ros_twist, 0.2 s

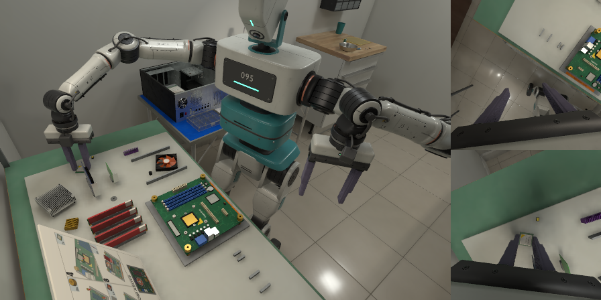R 590 -371 27, 1 0 -100, -72 70 -1, 35. L 300 368 199, 0 0 -100, 45 -89 0, 90. Base. Camera 844 436 703, -63 -45 -63, -62 78 7

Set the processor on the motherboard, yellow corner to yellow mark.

right_twist: {linear: {x: 0.000, y: 0.000, z: 0.000}, angular: {x: 0.00, y: 0.00, z: 0.00}}
right_gripper: {position: 0.000}
left_twist: {linear: {x: 0.000, y: 0.000, z: 0.000}, angular: {x: 0.00, y: 0.00, z: 0.00}}
left_gripper: {position: 0.090}
cmd_vel: {linear: {x: 0.000, y: 0.000}, angular: {z: 0.00}}
